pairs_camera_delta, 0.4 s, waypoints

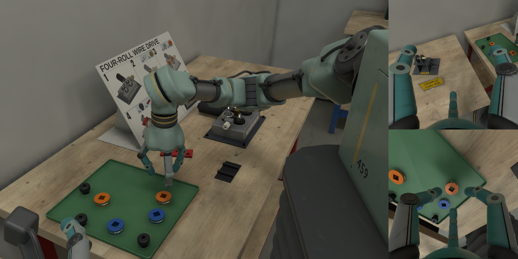R -74 109 864, -4 85 53, 96 18 -20, 52, tips 0 -34 146, 29 17 146, -30 17 146. L -176 167 343, -67 11 74, 46 -72 52, 142, tips 0 82 147, 71 -41 147, -71 -41 147. Base. Camera 624, 0 -86 -51

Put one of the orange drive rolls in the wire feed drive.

R: position x=-4 y=+26 z=+5 rotation rx=-1.1 ry=-0.8 rz=-3.4 grip=-1 thumb thumb_x=+0 thumb_y=+0 thumb_z=+0 index index_x=+1 index_y=+0 index_z=+0 middle middle_x=+0 middle_y=+0 middle_z=+0 | L: position x=+1 y=+0 z=+0 rotation rx=+0.0 ry=+0.0 rz=+0.1 | base forward=+0 left=+0 turn_left=+0.0
